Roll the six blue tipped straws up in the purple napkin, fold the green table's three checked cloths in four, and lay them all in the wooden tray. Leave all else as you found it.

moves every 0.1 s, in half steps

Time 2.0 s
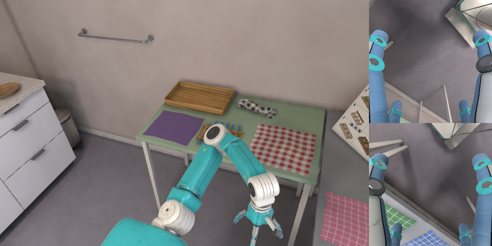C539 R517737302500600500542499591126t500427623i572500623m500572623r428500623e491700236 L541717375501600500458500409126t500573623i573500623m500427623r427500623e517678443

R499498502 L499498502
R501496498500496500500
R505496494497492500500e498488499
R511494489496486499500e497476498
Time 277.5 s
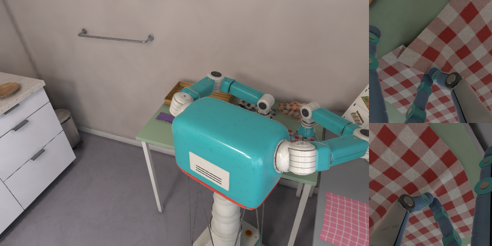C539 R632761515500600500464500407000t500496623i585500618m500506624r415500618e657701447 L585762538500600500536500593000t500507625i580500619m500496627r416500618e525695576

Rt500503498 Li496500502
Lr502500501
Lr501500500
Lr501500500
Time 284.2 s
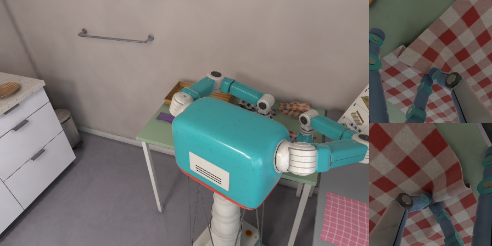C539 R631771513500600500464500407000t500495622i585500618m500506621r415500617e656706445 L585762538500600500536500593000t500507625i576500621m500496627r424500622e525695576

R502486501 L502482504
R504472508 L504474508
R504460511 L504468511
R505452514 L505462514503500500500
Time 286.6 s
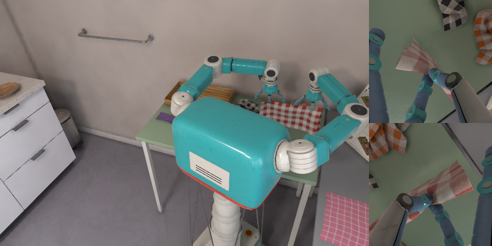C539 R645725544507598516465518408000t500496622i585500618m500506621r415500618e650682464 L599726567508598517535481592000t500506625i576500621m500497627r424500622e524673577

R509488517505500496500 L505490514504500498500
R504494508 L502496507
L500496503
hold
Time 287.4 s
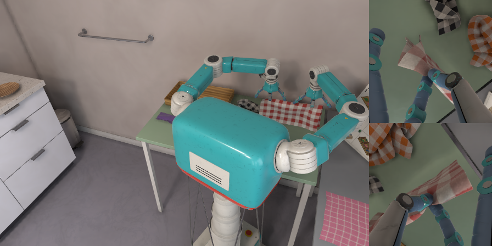C539 R647724547509598519465520409000t500496622i585500618m500506621r415500618e649682465 L600725570509598519535479591000t500505625i576500621m500496627r424500622e525673577

hold
hold
hold
hold
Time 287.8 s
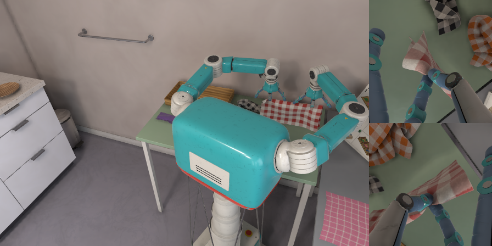C539 R647724547509598519465520409000t500496622i585500618m500506621r415500618e649682465 L600725569509598519535479591000t500505624i576500621m500496627r424500622e524673577

R498504496 L498504496
R495512494 L496512492
R495522491 L494522488
R493528487503502500500 L494528485502500501500
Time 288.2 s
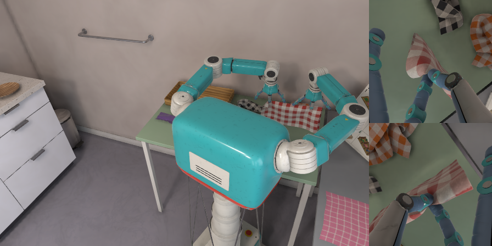C539 R646727546509598519465520409000t500496622i585500618m500506621r415500618e649683464 L599728568509598519535479591000t500505624i576500621m500496627r424500622e524675577

R491532483504500498500 L492534481503500500500
R490534480504500498500 L490534477504500498500
R488528473505500496500 L486528472504500498500
R483522467507500498500 L484522468506500499500
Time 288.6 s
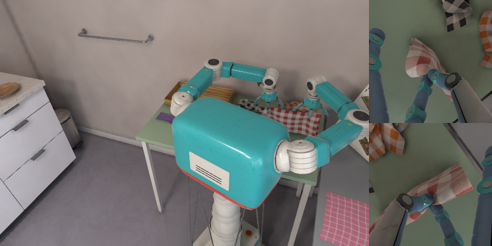C539 R644735542511597522465524409000t500496622i585500618m500506621r415500618e653688459 L597736564510597522535476591000t500505624i576500621m500496627r424500622e524678578

R482516461507500498500 L483516464507500498500
R481514460508500496500 L481514460508500496500
R482516461508500496500 L481514460508500496500
R482518461508500496500 L482518461508500496500
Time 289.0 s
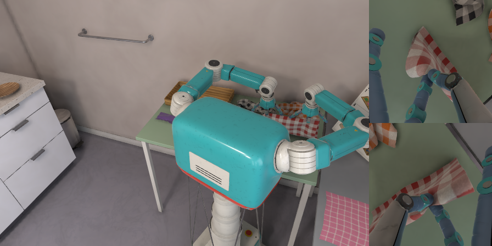C539 R641738535513595527466530411000t500496622i585500618m500506621r415500618e657691450 L594739557512596527534471589000t500505624i576500621m500496627r424500622e525680578

R484520462508500496500 L484520462508500496500
R483522464508500496500 L483522464510500497500
R483524467510500497500 L483526467510500497500e516504489
R484526465510500497500 L484526468508500496500e517508488
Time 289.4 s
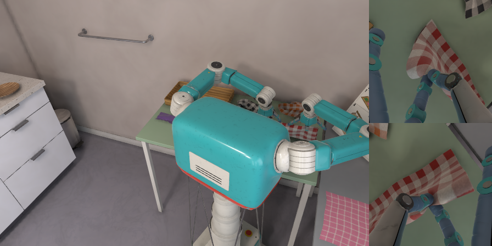C539 R637744526516593534467537413000t500496622i585500618m500506621r415500618e659695442 L590745548515593534533463587000t500504624i576500621m500496627r424500622e527681576

R486528466508500496500 L484528468508500496500
R484530468508500496500 L483530467510500497500
R486530469509500495500 L484530468511500496500
R486530469509500495500 L487530467509500495500m500552443
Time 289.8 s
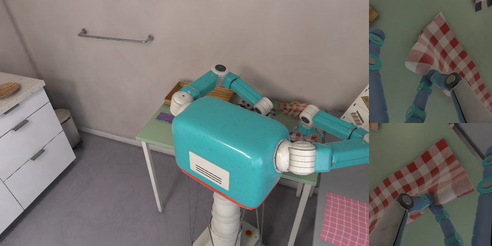C539 R634751520519590540468544416000t500496621i585500618m500506621r415500618e660699435 L587752542518590540532456584000t500504624i576500621m500496627r424500622e531685573

R485530471510500497500 L488530470508500496500t500467469
R488532473510500497500 L487534475510500497500
R490540474508500496500 L488536476511500496500
R489538479509500495500 L490536480509500495500
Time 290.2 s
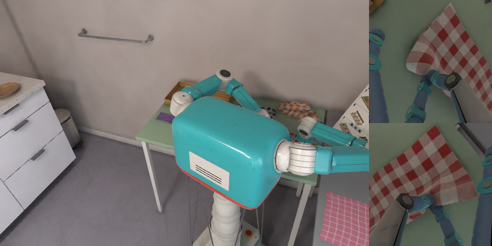C539 R631758515521586546469550419000t500497621i585500618m500505621r415500618e660705429 L585759537521586546530450581000t500504624i576500621m500496627r424500622e535690569

R490536480508500496500 L491534483508500496500
R492530484508500496500t500527475 L492530484507500498500
R494524485505500496500 L494524485504500498500
R496516489504500498500 L495516491504500498500
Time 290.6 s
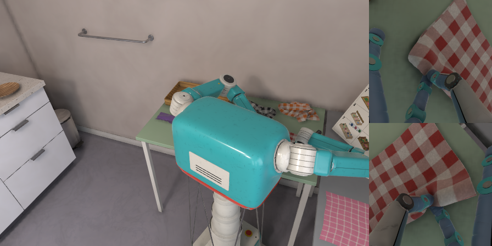C539 R630766511524583551471556422000t500497621i585500618m500506621r415500618e659711425 L583767533524583551529444578000t500504624i576500621m500496627r424500622e538696565

R496506495503500500500 L495506496
hold
hold
hold
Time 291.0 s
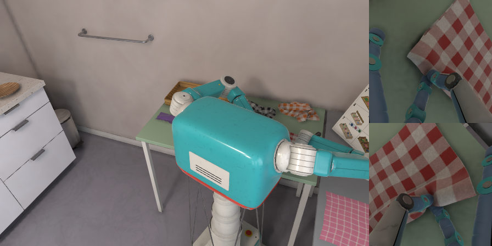C539 R629767510524582552471557423000t500497621i585500618m500506621r415500618e658712425 L582768532524582552528443577000t500504624i576500621m500496627r424500622e539697564

hold
Rt500519483i502500498m500471473r498500498 Lt500475478i504500498m500543460r496500498
Rt500501496i507500495m500492493r493500495 Lt500496493i511500494m500522482r487500493
Rt500485502i508500494m500512502r492500494 Lt500515499i515500491m500496494r485500491
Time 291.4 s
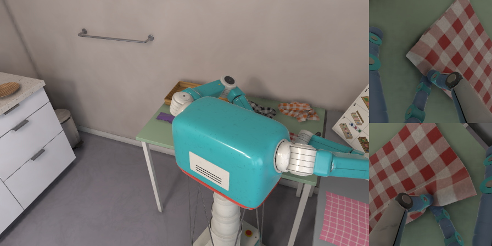C539 R629767510524582552471557423000t500496621i587500616m500506621r413500616e659712425 L582768532524582552528443577000t500505623i580500619m500495627r420500619e539697564

Rt500482503i508500494m500517503r492500494 Lt500518500i512500492m500480497r486500491
Rt500483503m500518503 Lt500518502i509500494m500479495r490500493
Rt500493501i503500497m500509502r497500497 Lt500508501i506500496m500484499r494500495
Rt500499500i503500497m500502500r497500497 Lt500501500i505500496m500495500
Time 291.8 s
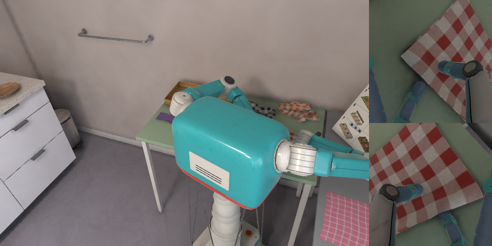C539 R629767510524582552471557423031t500477623i594500611m500522623r406500611e659712425 L582768532524582552528443577031t500523623i594500611m500479621r405500610e539697564

Lt500498500m500500502r498500498
Rt500501500 Li501500499
hold
hold
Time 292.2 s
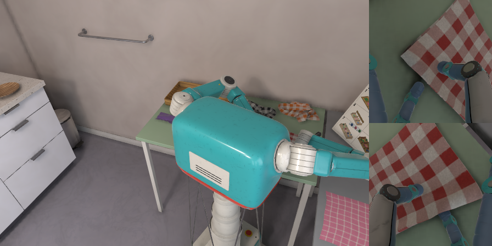C539 R629767510524582552471557423030t500478623i593500611m500521623r407500611e658712425 L582768532524582552528443577029t500521623i595500610m500478623r406500610e539697564

hold
Li502500498
hold
hold
R496498495 L494498485
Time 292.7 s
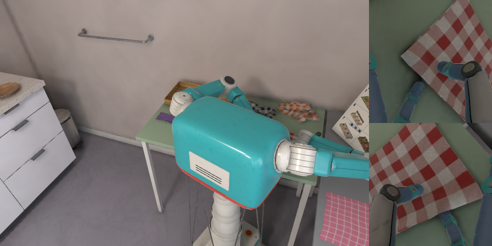C539 R629767510524582552471557423029t500478623i593500611m500521623r407500611e658712425 L582768532524582552528443577029t500521623i595500610m500479623r405500610e539697564

R496498489 L488496470
R495498484 L484488462498498499500
R490496480 L483476459496494499500
R487496477 L493454469488488499500
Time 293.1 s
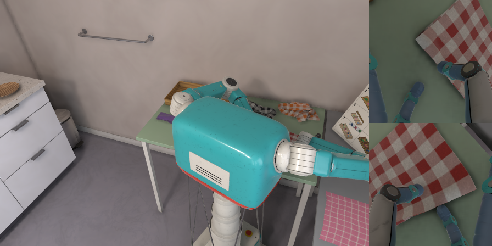C539 R628767507524582552471557423029t500478623i593500611m500521623r407500611e659712423 L579765524523584550526445580029t500521623i595500610m500479623r405500610e541698561

R488496476 L505438484482482497500e500464510
R493492477 L512450497482478497500e500456510
R496486479497500500500 L519470505484476498500e498476506
R499480484496500502500 L521480509486474499500e494494508
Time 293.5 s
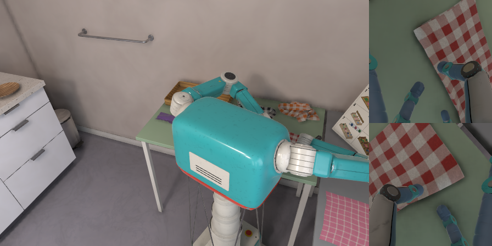C539 R626766502524582551471556423029t500478623i593500611m500521623r407500611e659711420 L582756523518588543512455588029t500521623i595500610m500479623r405500610e541691563

R501478488496500502500 L520484510484474501500
R504474488493500502500 L523486510486474499500
R503472490493500502500 L523486510486474499500
R506472492496500502500 L521484509484474498500
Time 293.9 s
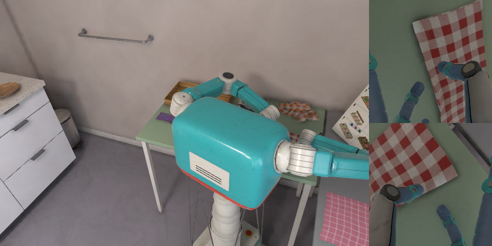C539 R627760500523585547470552420029t500479623i593500611m500521623r407500611e661706419 L587753526509594534492467594029t500521623i595500610m500479623r405500610e539692564

R509472492495500504500 L521484512484474498500
R510474490493500502500 L520486510486474499500
R512474491494500501500 L521486509486474499500
R515476494496500502500 L521486509486474499500
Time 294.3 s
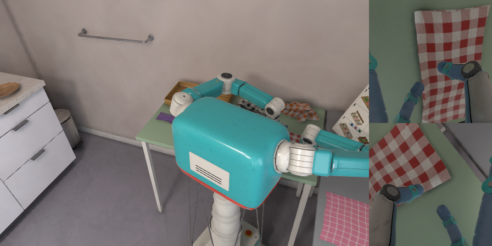C539 R629756498521587544470549418029t500479623i593500611m500521623r407500611e662700417 L591751528504597525475476594029t500521623i595500610m500479623r405500610e538693565

R518476493496500502500 L523484510486476499500
R519478492496500502500 L523484510486476499500
R519476495496500502500 L520486510486474499500
R519478495495500504500 L520486510486474499500
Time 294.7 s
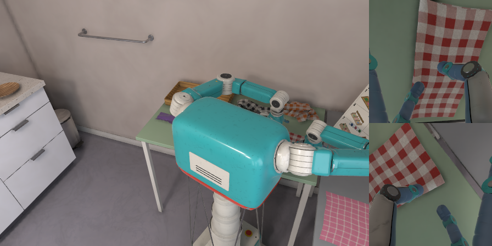C539 R633751497520589542469546417029t500479623i593500611m500521623r407500611e662695414 L596748530500599515457487589029t500521623i595500610m500479623r405500610e538694566

R518478493495500504500 L520484510486474499500
R518478493496500502500 L521484509486474499500
R518476493496500502500 L521486509487474497500
R519476495496500502500 L523492510490474497500
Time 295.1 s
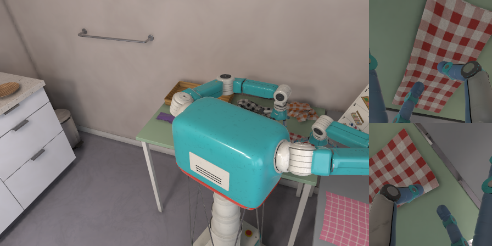C539 R638747495518591538468542415029t500479623i593500611m500521623r407500611e663690411 L601746532499600504440497580029t500521623i595500610m500479623r405500610e538694565

R519478495494500501500 L523498510493472499500
R519478492494500501500 L523504510497472500500
R519476492496500502500 L525508510500472500500
R518476493496500502500 L525508510501470498500
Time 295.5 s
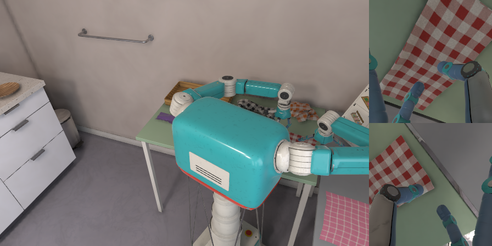C539 R642742494517592535468539414029t500479623i593500611m500521623r407500611e662685409 L606747534499600500424499565029t500521623i595500610m500479623r405500610e540695563

R518478493496500502500 L525508510501470498500
R516480495496500502500 L524508508500474500500
R514480495496500502500 L521506509500476500500
R512484494 L515504507501480498500
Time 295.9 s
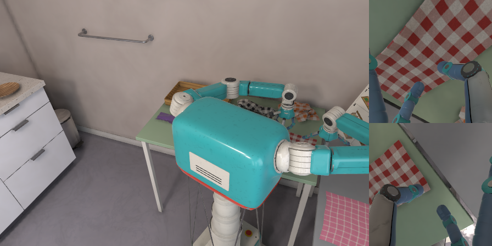C539 R646738493515594532467535412029t500479623i593500611m500521623r407500611e662682407 L612749537499600500411499546029t500521623i595500610m500479623r405500610e543696559

R508488496499500502500 L510502503501488498500
L504500501500494500500
hold
hold
hold
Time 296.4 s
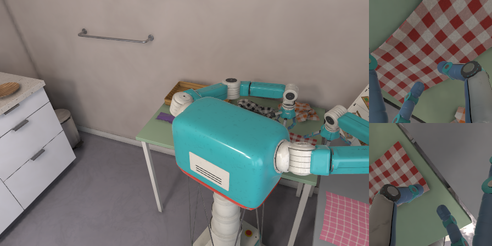C539 R647737492514594531467534412029t500479623i593500611m500521623r407500611e662681407 L613750537499600500409499542029t500521623i595500610m500479623r405500610e544696557

L502510497t500503500m500497500
L505526496
L508542493
L509552492
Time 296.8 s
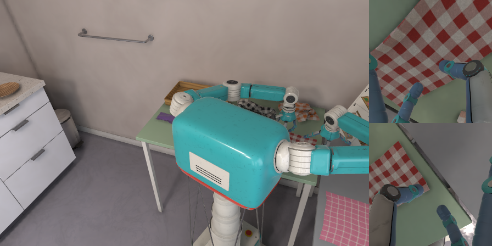C539 R647737492514594531467534412029t500479623i593500611m500521623r407500611e662681407 L615755536499600500409499542034t500524623i595500610m500476623r405500610e545699555

L508558493
L505554496
L502544497
L501532498
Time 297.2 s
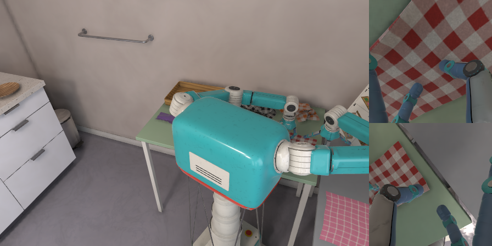C539 R647737492514594531467534412029t500479623i593500611m500521623r407500611e662681407 L616768535499600500409499542035t500524623i595500610m500476623r405500610e546705551

L498516499
Le499496502
hold
hold
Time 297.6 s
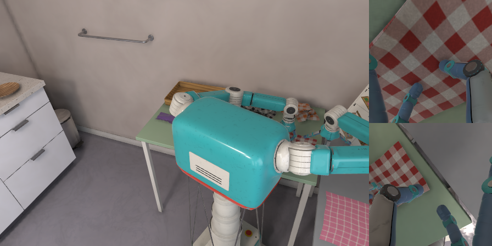C539 R647737492514594531467534412029t500479623i593500611m500521623r407500611e662681407 L616770535499600500409499542035t500524623i595500610m500476623r405500610e546706551

hold
L498500499
L498502499
L498504499
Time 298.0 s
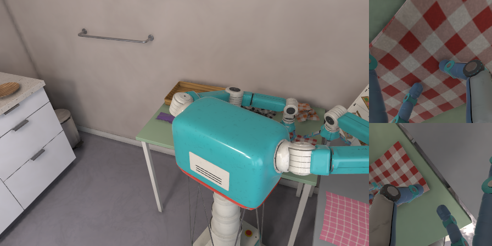C539 R647737492514594531467534412029t500479623i593500611m500521623r407500611e662681407 L616771535499600500409499542035t500524623i595500610m500476623r405500610e546706551

L498504499
L500502500
L500502500
L498504499
Lm500499500
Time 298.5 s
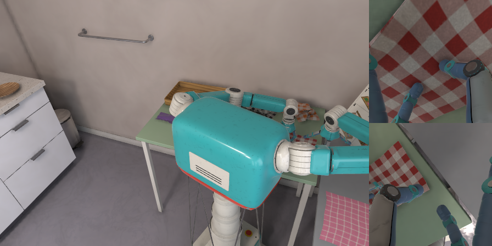C539 R647737492514594531467534412029t500479623i593500611m500521623r407500611e662681407 L616771535499600500409499542034t500524623i595500610m500476623r405500610e546707550

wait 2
Lt500500501m500498501
hold
Lt500498500i501500499m500502500r499500499
Lt500494498i499500501m500509498r501500501
Lt500491496i497500503m500513495r503500503
Lt500482491i496500503m500526486r503500503
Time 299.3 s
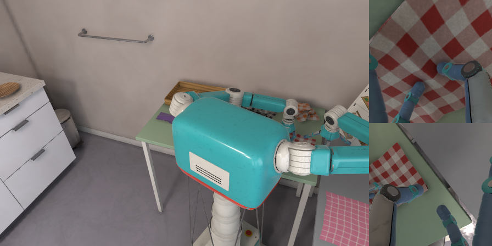C539 R647737492514594531467534412029t500479623i593500611m500521623r407500611e662681407 L616772535499600500409499542023t500519621i594500611m500482621r407500611e546707550

Lt500475484i496500503m500534474r504500503
L501500498t500477484i495500504m500530475r505500504
Lt500482487i494500504m500523481r504500503
L498500499t500481487r503500502
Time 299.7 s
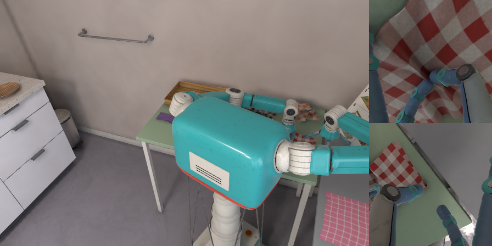C539 R647737492514594531467534412029t500479623i593500611m500521623r407500611e662681407 L616773535499600500409499542000t500508617i589500615m500496614r412500616e546707550

L498502499t500480485i496500503m500524479
L498504499t500478484i495500503m500526478
Lt500477483i496500502m500527477r502500501
Lt500476483i499500501m500528476r503500502
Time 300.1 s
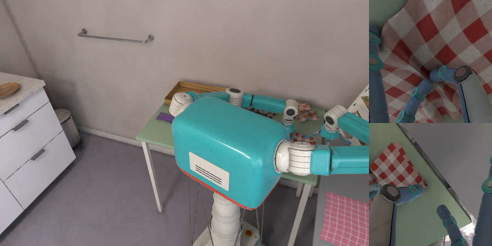C539 R647737492514594531467535412029t500479623i593500611m500521623r407500611e662681407 L616773535499600500409499542000t500508618i583500619m500496615r415500617e546707550

Lt500475482i498500501m500529475r503500502
L498504499t500474480m500530473r503500502
Li500500499m500531472r501500500
L498506499t500474478i499500500m500531470
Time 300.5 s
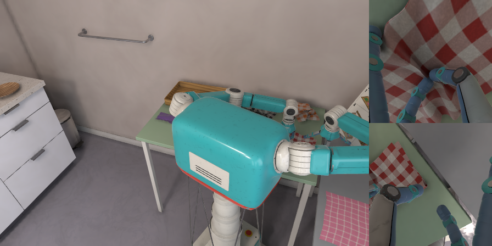C539 R647737492514594531467535412029t500479623i593500611m500521623r407500611e662681407 L616772535499600500409499543000t500508621i580500620m500496617r419500620e546707550

L498504499i498500501r501500500
Li496500502r503500501
Lt500473477i496500502r504500502
Lm500532468r504500502
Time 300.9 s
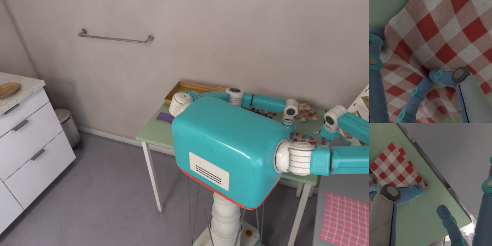C539 R647737492514594531467534412029t500479623i593500611m500521623r407500611e662681407 L616772535499600500409499542000t500507620i577500621m500496618r421500620e546707550

L498504499r504500502
hold
hold
L498502499
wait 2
L498492499
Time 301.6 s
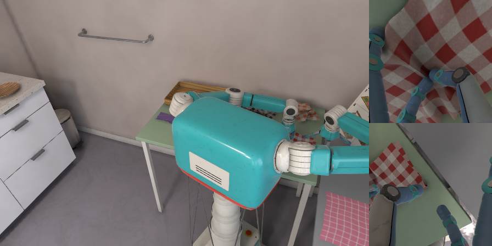C539 R647737492514594531467534412029t500479623i593500611m500521623r407500611e662681407 L616772535499600500409499542000t500507621i576500622m500496618r425500622e546707550

L498482499
L500470500
L498460499
L498450499
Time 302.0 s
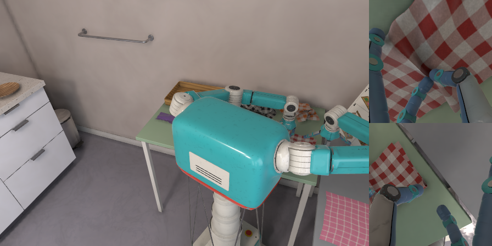C539 R647737492514594531467534412029t500479623i593500611m500521623r407500611e662681407 L616765535499600500409499542000t500508621i576500622m500496618r425500622e546704552

L498444499
L498444499
L498444499
L500442500
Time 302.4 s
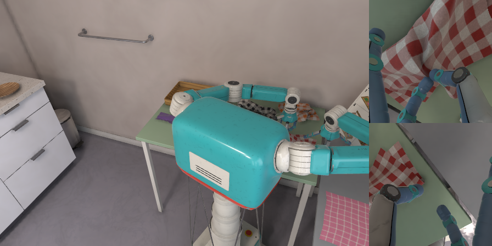C539 R647737492514594531467534412029t500479623i593500611m500521623r407500611e662681407 L616753535499600500409499542000t500508621i576500622m500496618r425500622e546699554

L498444499
L498444499
L498446499
L497446500
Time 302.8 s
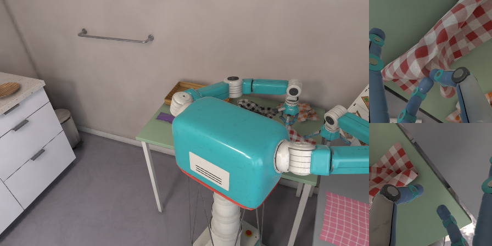C539 R647737492514594531467534412029t500479623i593500611m500521623r407500611e662681407 L616741535499600500409499542000t500508621i576500622m500496618r425500622e547693555

L492446504
L487448507e491472515
L481452508e488474519
L476454512e484474523
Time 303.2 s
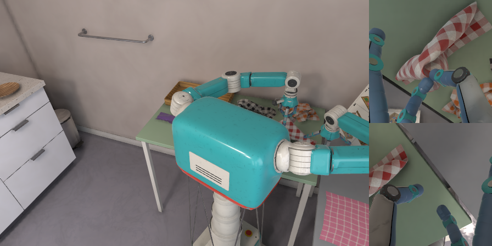C539 R647737492514594531467534412029t500479623i593500611m500521623r407500611e662681407 L613731537499600500409499542000t500508621i576500622m500496618r425500622e545687558

L473456515e480480525
L473460515
L476464512
L480470510
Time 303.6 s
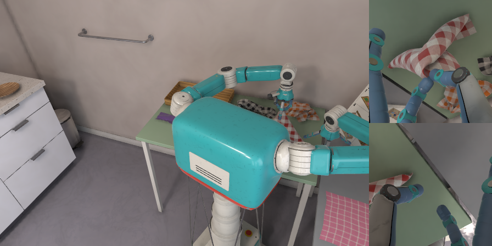C539 R647737492514594531467534412029t500479623i593500611m500521623r407500611e662681407 L608723541499600500409499542000t500508621i576500622m500496618r425500622e541683563

L487480507
L492488504
hold
hold
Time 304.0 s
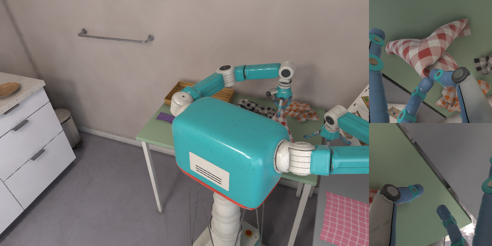C539 R647737492514594531467534412029t500479623i593500611m500521623r407500611e662681407 L606721542499600500409499542000t500508621i576500622m500496618r425500622e540682565

hold
hold
hold
hold
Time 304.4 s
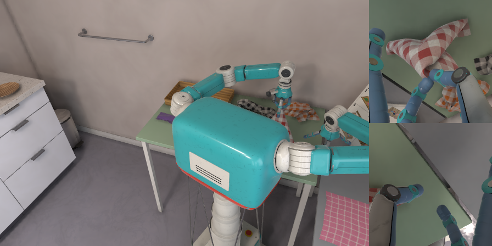C539 R647737492514594531467534412029t500479623i593500611m500521623r407500611e662681407 L606721542499600500409499542000t500508621i576500622m500496618r425500622e540682565

hold
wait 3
L502492501500504500500
L506484505500508500500
L511474509501512498500
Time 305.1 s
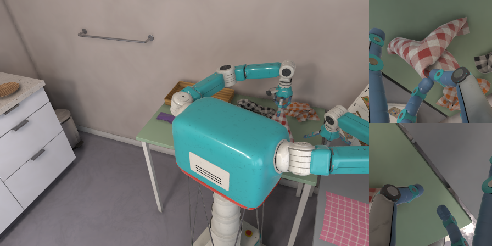C539 R647737492514594531467534412029t500479623i593500611m500521623r407500611e662681407 L607720542499600500411499545000t500508621i576500622m500496618r425500622e540681564

L515468514501514498500
L516464515500518500500
L518462516498520499500
L518462516500520497500
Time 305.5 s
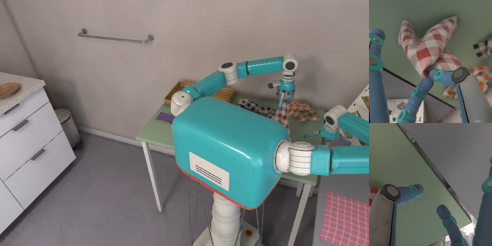C539 R647737492514594531467534412029t500479623i593500611m500521623r407500611e662681407 L611713546500600500417500556000t500508621i576500622m500496618r425500622e542676561

L515464517502518497500
L513466513504518495500
L511470509505518494500
L506474505505518491500
